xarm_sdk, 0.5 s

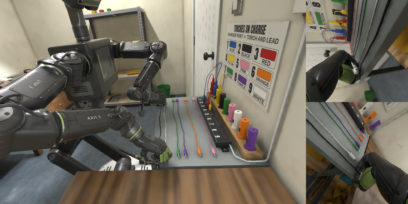R 335 -349 797, 3 -25 -97, 100 4 3, 10, tips 17 29 106, 18 65 107, 6 43 74, -10 40 66, -21 39 60. L 336 88 811, 3 71 -70, -100 -2 -7, 11, tips 11 -29 124, 15 -66 125, 6 -44 74, -10 -40 66, -22 -40 59. Base. Camera 396 -733 1241, -11 89 -44, 99 7 -11
right.set_servo_cartesian([334.8, -348.7, 797.0, 178.5, 14.7, 91.8])
right.set_gripper_position(88)
right.move_thumb(17.1, 29.2, 106.2)
right.move_index(17.5, 65.0, 107.4)
right.move_middle(6.4, 43.4, 74.5)
right.move_ring(-9.8, 40.2, 66.1)
right.move_little(-21.4, 39.3, 59.6)
left.set_servo_cartesian([335.7, 88.5, 811.1, -174.3, 45.0, -84.7])
left.set_gripper_position(94)
left.move_thumb(11.4, -29.3, 123.8)
left.move_index(15.0, -66.0, 125.4)
left.move_middle(6.4, -43.8, 74.1)
left.move_ring(-9.7, -39.9, 66.1)
left.move_little(-21.7, -39.5, 59.5)
base.move(0.0, 0.0, 0.0)

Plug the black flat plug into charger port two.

right.set_servo_cartesian([334.2, -349.1, 795.1, 178.7, 14.8, 91.8])
right.set_gripper_position(10)
right.move_thumb(18.1, 34.2, 106.2)
right.move_index(18.2, 56.7, 108.1)
right.move_middle(6.4, 43.4, 74.8)
right.move_ring(-9.8, 39.9, 66.5)
right.move_little(-20.4, 39.1, 59.2)
left.set_servo_cartesian([335.0, 90.1, 807.3, -174.5, 44.8, -84.7])
left.set_gripper_position(0)
left.move_thumb(15.1, -38.6, 123.9)
left.move_index(15.8, -55.6, 125.4)
left.move_middle(6.1, -43.0, 74.1)
left.move_ring(-9.8, -39.8, 66.1)
left.move_little(-21.6, -39.5, 59.6)
base.move(0.0, -0.1, 0.0)
